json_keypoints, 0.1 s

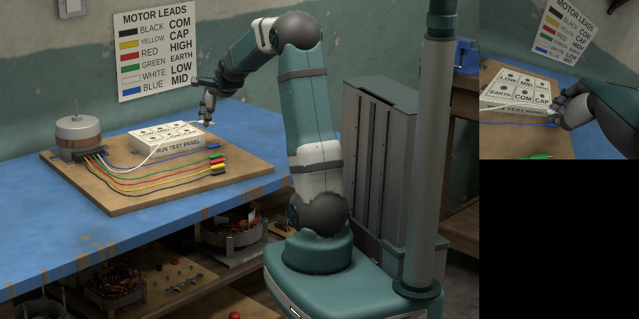R 75 -598 111, 19 -19 -96, -27 -95 14, 6, tips 15 35 124, 25 55 125, 7 59 124. Base. Camera 706 1190 760, -35 -86 -37, -93 38 0
{"arm": {"points": [52.9, -575.0, 226.6, 79.0, -585.5, 109.2, 71.9, -610.6, 112.8], "thumb": [15.1, 35.3, 124.2], "index": [25.3, 54.8, 125.0], "middle": [7.1, 58.7, 124.4]}, "base": [0.0, 0.0, 0.000]}

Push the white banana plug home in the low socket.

{"arm": {"points": [61.9, -577.8, 222.1, 108.6, -612.0, 116.6, 99.9, -629.6, 120.3], "thumb": [18.2, 59.8, 113.9], "index": [21.2, 41.6, 119.3], "middle": [6.0, 48.8, 119.5]}, "base": [0.1, 0.0, 0.000]}
